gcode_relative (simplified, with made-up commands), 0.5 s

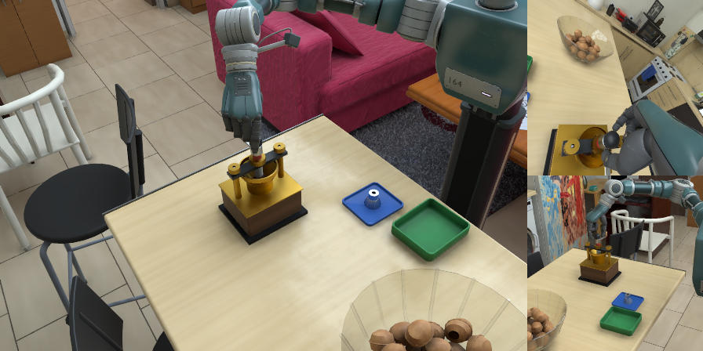R 568 -184 212, -1 -1 -100, 64 77 -1, 21, tips 15 21 124, 15 72 125, 7 42 70, -10 40 61, -22 40 55. Camera 1013 424 796, -45 -59 -67, -76 65 -7

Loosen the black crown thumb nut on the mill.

G91 G1 X-0.4 Y-0.4 Z-0.2 A-0.5 B-0.4 C-50.9 S21.3
M100 (middle) 0.0 0.7 1.2
M100 (ring) -0.1 0.9 2.5
M100 (little) 0.3 -1.0 3.7
